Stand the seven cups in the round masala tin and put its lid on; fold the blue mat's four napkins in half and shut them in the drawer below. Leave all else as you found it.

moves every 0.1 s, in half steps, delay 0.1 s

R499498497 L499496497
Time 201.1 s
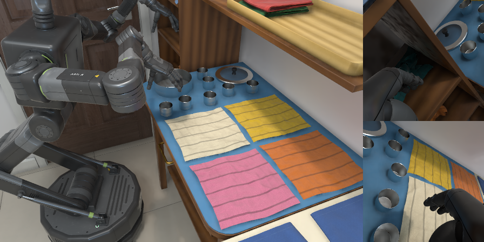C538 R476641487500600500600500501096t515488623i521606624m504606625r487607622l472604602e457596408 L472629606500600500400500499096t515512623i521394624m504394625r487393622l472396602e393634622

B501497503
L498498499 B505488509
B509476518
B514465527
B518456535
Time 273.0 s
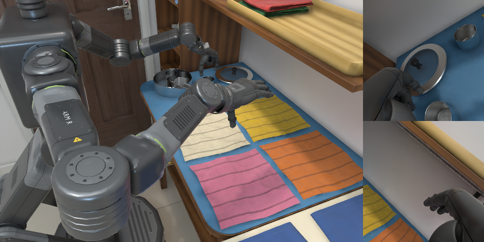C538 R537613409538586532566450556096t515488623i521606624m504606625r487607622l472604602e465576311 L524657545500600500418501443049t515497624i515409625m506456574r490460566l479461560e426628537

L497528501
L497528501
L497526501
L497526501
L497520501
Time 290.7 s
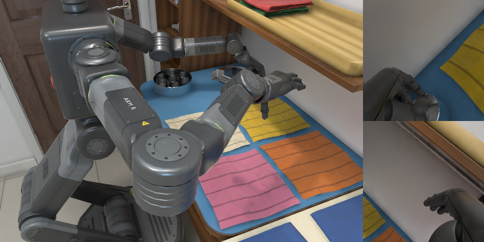C538 R561613418538586532566450556096t515488623i521606624m504606625r487607622l472604602e489576320 L573667534500600500402500483034t515487624i515419626m506456574r490459566l479460559e471619530

Lt500499500i500501500
Lt500495500i500505500m500500499r500500499
Lt501490499i501509499m500500497r500500497l500500497
Lt501489499i501511499
Lt500487498i501512498m500500497r500500497
Li501512498m500500497r500500497l501500498
Lm500500497l501499498
Lt501488499m500500497r500500497l500499498
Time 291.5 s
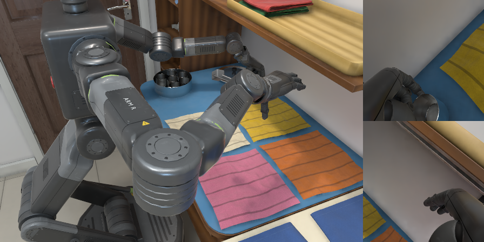C538 R561613418538586532566450556096t515488623i521606624m504606625r487607622l472604602e489576320 L573667534500600500402500483031t515485624i515421625m506456569r491459562l479460555e471619530

hold
Li501512499m500500497r499500497l500500498
hold
L496496500m500500497r500499497l500499498
hold
hold
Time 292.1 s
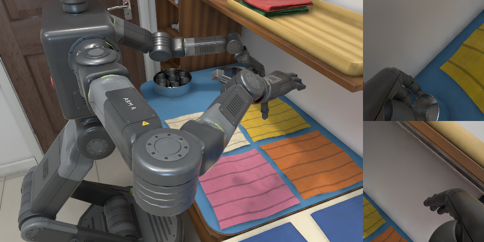C538 R561613418538586532566450556096t515488623i521606624m504606625r487607622l472604602e489576320 L573667533500600500402500483032t515485624i515421625m506456564r490459557l478459552e471619531

Lm500499499r500499499l500500499
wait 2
L497492501
L497486501
L499476502
L497468501
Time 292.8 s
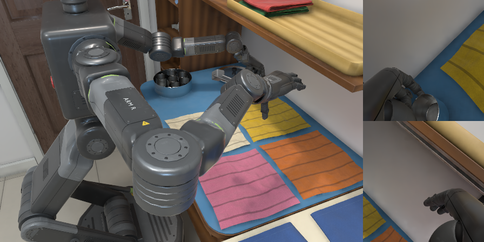C538 R561613418538586532566450556096t515488623i521606624m504606625r487607622l472604602e489576320 L573665534500600500402500483032t515485624i515421625m506455563r490458556l478459551e471619531

L491460501
L482460501500504500500
L465464500498508499500
L445472501498510499500
L428480500500512500500
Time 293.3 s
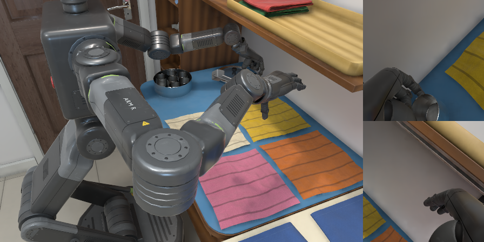C538 R561613418538586532566450556096t515488623i521606624m504606625r487607622l472604602e489576320 L568656533500600500401500486032t515485624i515421625m506455563r490458556l478459551e465621537

L416484499500514500500
L408488497499516502500
L405490498499518502500
L407490499499518502500e423510548
L409490500497520501500
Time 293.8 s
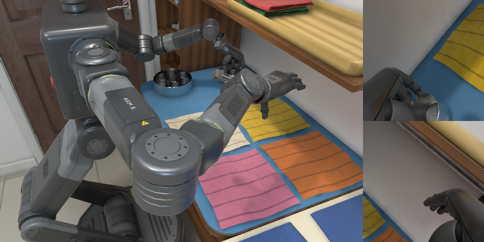C538 R561613418538586532566450556096t515488623i521606624m504606625r487607622l472604602e489576320 L545652533501600501400501500032t515485624i515421625m506455563r490458556l478459551e445628549

L406492501497522501500
L408494502499526502500
L409496505499528502500
L411498505500530500500
L413500506500532500500
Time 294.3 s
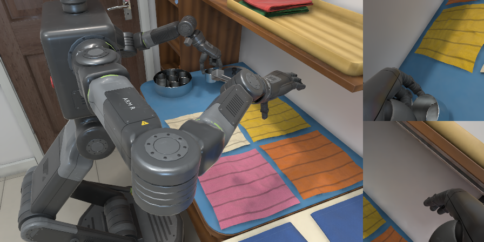C538 R561613418539586532566450556096t515488623i521606624m504606625r487607622l472604602e489576320 L520651534500600500403500523032t515485624i515421625m506455563r490458556l478459551e423626560

L413498506497532501500
L412498508497532501500
L410500507499532502500
L413498506499532502500
L413498506499532502500
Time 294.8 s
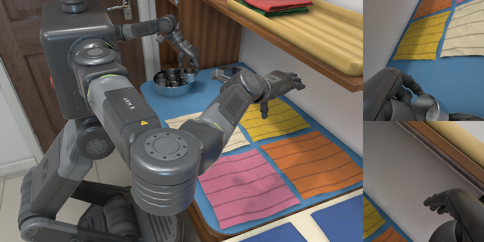C538 R561613418539586532566450556096t515488623i521606624m504606625r487607622l472604602e489576320 L496651535500600500414500551032t515485624i515421625m506455563r490458556l478459551e400614568

L413500506500530500500
L414500507500530500500e428418515
L426498505499526502500e445420511
L439498504499522502500e457440503
L459500504499516502500e470482494
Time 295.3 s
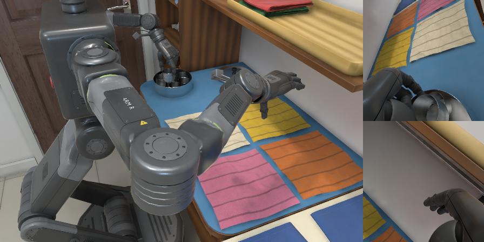C538 R560613418539586532566450556096t515488623i521606624m504606625r487607622l472604602e489576320 L474650537501600500431500572032t515485624i515421625m506455563r490458556l478459551e383594571

L475500502499510502500
L488500502
hold
hold
hold
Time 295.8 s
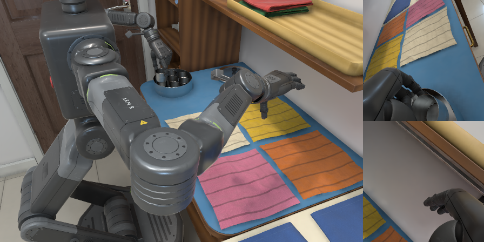C538 R561613418539586532566450556096t515488623i521606624m504606625r487607622l472604602e489576320 L469651537500600500435500576032t515485624i515421625m506455563r490458556l478459551e381595570

hold
hold
L502502501
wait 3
L503504499
L503510499
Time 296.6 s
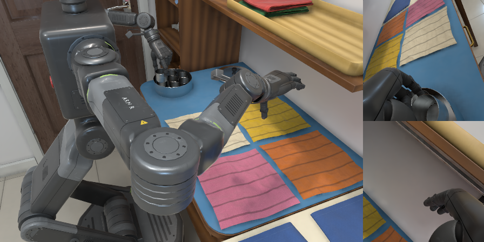C538 R561613418539586532566450556096t515488623i521606624m504606625r487607622l472604602e489576320 L469651537500600500435500576032t515485624i515421625m506455563r490458556l478459551e381595570

L503520499
L503528499500502500500
L503532499
L502534501
L502534501
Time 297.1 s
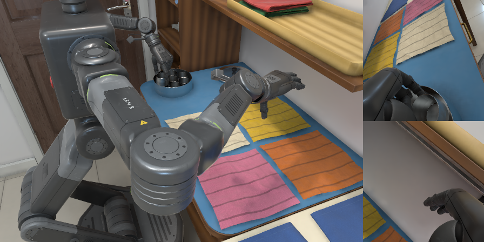C538 R561613418539586532566450556096t515488623i521606624m504606625r487607622l472604602e489576320 L470658537500600500436500577032t515485624i515421625m506455563r490458556l478459551e382600569

L503530499
L503524499
L500520500
L499514502
L500506500
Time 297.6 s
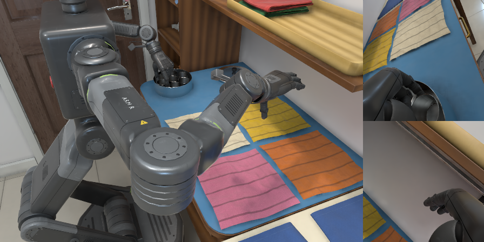C538 R561613418539586532566450556096t515488623i521606624m504606625r487607622l472604602e489576320 L470665537500600500436500577032t515485624i515421625m506455563r490458556l478459551e382604568

hold
L502500501
L502500501
hold
Lt500491499i501509499r499499500
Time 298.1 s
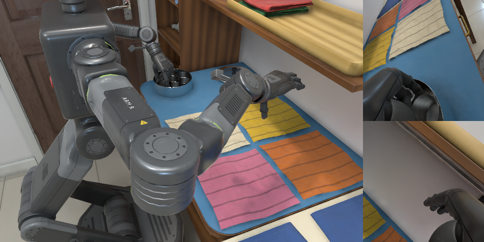C538 R560613418539586532566450556096t515488623i521606624m504606625r487607622l472604602e489576320 L470666537500600500436500577032t515485624i515421625m506455563r490458556l478459551e382605568

Lt500497500i500503500r500499500
Lt500501500i500499500r500501500
Lt500501500i500499500r500501500
Lt500502500i500498500
Lt500502500i500498500
Lt500503500i500497500
Li500499500m500501503r500500502l500501501
Lm500500506r500502503l501503503
Lm500500506r500501506l501502505
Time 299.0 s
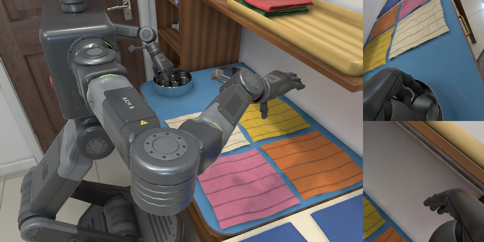C538 R561613418539586532566450556096t515488623i521606624m504606625r487607622l472604602e489576320 L470666537500600500436500577038t515489624i515417625m506456566r490459558l478460552e382605568

Lm500500506r500501504
Lm500501505r500500503l500500502
Lm500501504r500500502l500499503
L500498500r500500502
L500494500r500500502
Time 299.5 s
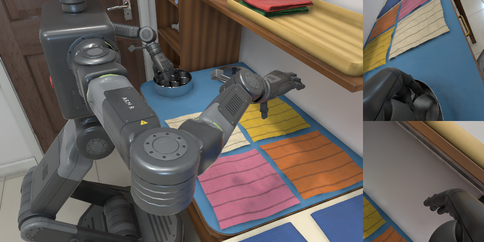C538 R561613418539586532566450556096t515488623i521606624m504606625r487607622l472604602e489576320 L470666537500600500436500577038t515490624i515417625m506457573r490460563l478460558e382605568

L502490501m500500501r500500502l500500501
L502484501r500500502
L502478501l500501501
L502472501
L504468502500498500500
